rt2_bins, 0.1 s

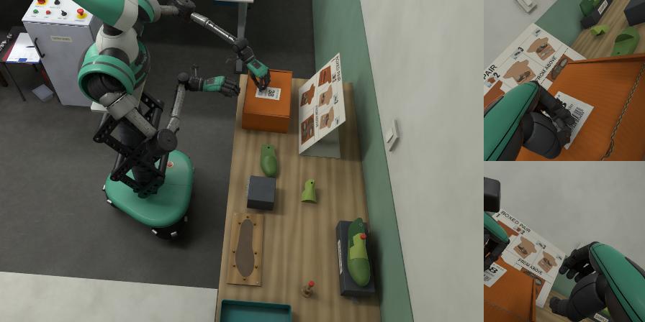R 468 16 220, 77 -4 -64, 64 -5 77, 38, tips 15 20 125, 21 73 125, 4 73 125, -13 74 122, -28 76 109. L 590 147 127, 22 -16 -96, -75 60 -27, 0, tips 11 -37 120, 22 -51 126, 4 -52 126, -13 -51 121, -27 -53 109. Base. Camera 529 -1246 1513, 0 57 -82, 100 6 4

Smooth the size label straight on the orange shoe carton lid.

0 128 128 128 128 128 128 154 128 128 128 128 128 128 128 128 128 128 128 128 128 128 128 129 122 128 128 127 134 255 130 119 122 127 133 125 128 131 126 128 128 128 128 128 128 128 128 128
